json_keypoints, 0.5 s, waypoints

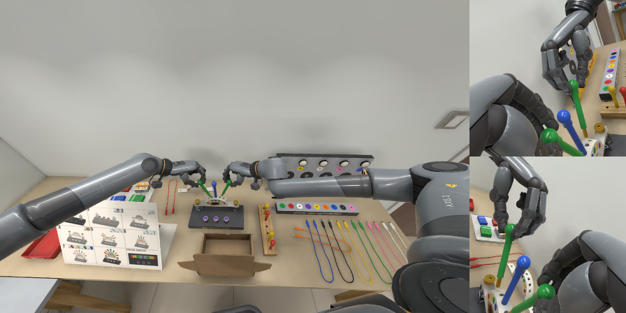R 549 -64 262, 8 36 -93, 76 58 29, 13, tips 16 32 123, 25 62 124, 6 60 124, -13 42 58. L 560 61 274, -7 -34 -94, -46 84 -27, 13, tips 16 -31 123, 25 -61 125, 6 -60 124, -13 -42 58. Base. Camera 133 -13 783, 73 -13 -67, -17 -99 0
{"right": {"points": [539.2, -106.9, 373.7, 536.2, -73.6, 257.3, 560.9, -54.6, 266.6], "thumb": [16.5, 32.2, 122.6], "index": [24.9, 62.0, 124.4], "middle": [5.6, 60.4, 124.1], "ring": [-13.4, 41.6, 57.6]}, "left": {"points": [568.1, 102.1, 386.7, 552.2, 75.3, 269.7, 567.3, 47.7, 278.5], "thumb": [16.4, -31.3, 122.8], "index": [24.7, -60.9, 124.9], "middle": [5.6, -60.1, 124.0], "ring": [-13.4, -41.7, 57.6]}, "base": [0.0, 0.0, 0.000]}

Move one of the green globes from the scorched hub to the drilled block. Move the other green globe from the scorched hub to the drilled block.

{"right": {"points": [540.2, -155.2, 355.7, 536.3, -132.9, 237.4, 549.6, -118.2, 241.5], "thumb": [19.8, 55.7, 113.5], "index": [23.8, 47.3, 119.2], "middle": [5.6, 48.4, 119.0], "ring": [-13.5, 42.9, 56.3]}, "left": {"points": [481.9, 0.2, 377.9, 471.6, -13.9, 258.8, 477.7, -32.6, 262.2], "thumb": [19.4, -49.7, 116.3], "index": [23.7, -48.4, 120.5], "middle": [5.6, -51.6, 120.1], "ring": [-13.4, -42.4, 56.2]}}
